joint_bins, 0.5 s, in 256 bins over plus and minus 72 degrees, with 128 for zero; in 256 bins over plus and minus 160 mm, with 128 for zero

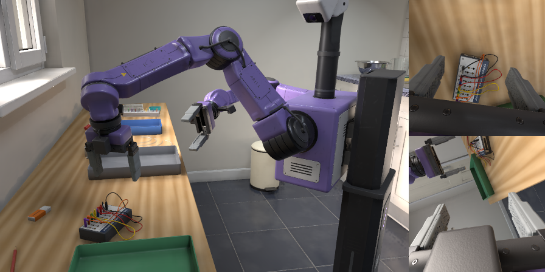R joints 99 4 89 94 122 23 -123, 353 292 161, -16 94 -31, -2 -32 -95, 94. L joints 147 7 -64 90 65 -96 66, 367 571 126, 7 -20 -98, -94 -34 0, 94. Torso joints 570. Camera -269 1091 459, 56 -78 -29, -81 -58 0

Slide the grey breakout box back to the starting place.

done
